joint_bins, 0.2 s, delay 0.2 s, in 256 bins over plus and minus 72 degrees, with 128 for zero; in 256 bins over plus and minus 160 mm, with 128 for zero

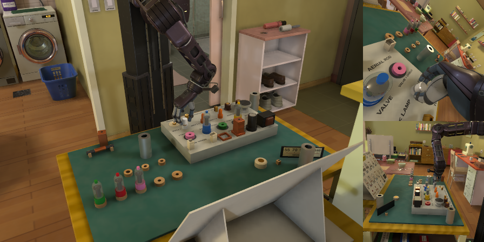R joints 85 34 -142 104 75 -76 -170, 351 -265 87, 0 0 -100, -38 -92 0, 26, tips 13 20 104, 20 59 105, 5 59 106, -8 34 55, -18 33 50. Torso joints 808. Base. Camera 999 -1020 640, -58 66 -49, 76 64 -4

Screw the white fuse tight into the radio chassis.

128 128 129 127 129 128 128 51 128 130 128 128 126 128 128 126 128 128 128 128 128 128 128 128 128 128 128
